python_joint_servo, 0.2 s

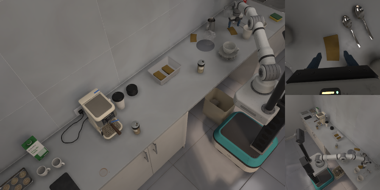R joints 39 66 42 0 72 -6, 641 -465 62, 0 0 -100, -54 -84 0, 74. Torso joints 543. Base. Camera -269 1291 1534, 50 -34 -80, -66 -74 -11
arm.servo_j([0.676, 1.148, 0.737, 0.002, 1.255, -0.110])
arm.gripper.move(0.074)
torso.move(0.543)
base.move(0.000, 0.000, 0.000)

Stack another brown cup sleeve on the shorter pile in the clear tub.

arm.servo_j([0.678, 1.173, 0.759, 0.002, 1.209, -0.112])
